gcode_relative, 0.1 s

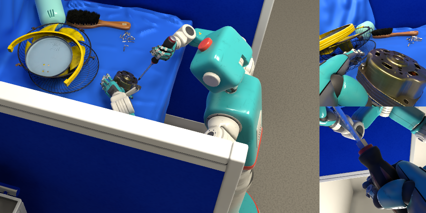R 344 -112 191, 75 48 45, -47 87 -14, 0, tips 9 33 77, 14 31 80, 3 25 76, -8 31 78, -19 31 71. L 434 -55 43, -10 -69 -72, -90 38 -24, 63, tips 10 24 70, 14 -87 70, 2 -88 71, -8 -88 68, -20 -82 56. Camera 67 981 1457, 12 -57 -81, -96 -27 4

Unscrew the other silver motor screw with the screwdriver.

T1 G91 G1 X1.2 Y-1.5 Z0.3 A0.5 B0.3 C0.6 S0.3
T2 G91 G1 X-2.1 Y-1.5 Z3.9 A1.9 B0.0 C-0.8 S63.4
